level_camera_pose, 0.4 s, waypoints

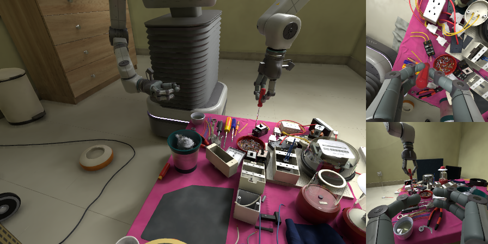R -39 305 690, 88 0 -48, -48 0 -88, 21, tips 0 -20 129, 12 18 130, -12 19 130. L 287 315 636, -4 100 5, 12 6 -99, 4, tips 0 10 144, 12 -12 146, -12 -11 146. Camera 750, -2 55 84, 100 4 0
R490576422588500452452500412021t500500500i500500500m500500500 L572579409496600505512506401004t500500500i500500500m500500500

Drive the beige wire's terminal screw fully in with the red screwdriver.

R490576422588500452452500412022 L572579408497600507512507401000t500481491i500514495m500516493
